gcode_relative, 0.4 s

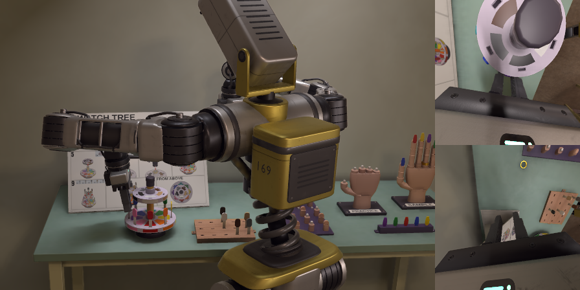R 499 -260 232, 0 0 -100, -98 20 0, 24. L 458 140 83, -7 -16 -98, -86 50 -2, 16. Base. Camera -931 851 774, 76 -57 -31, -59 -81 3

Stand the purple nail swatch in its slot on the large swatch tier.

T2 G91 G1 X-0.1 Y-0.2 Z-0.2 A0.0 B0.0 C0.0 S30.8
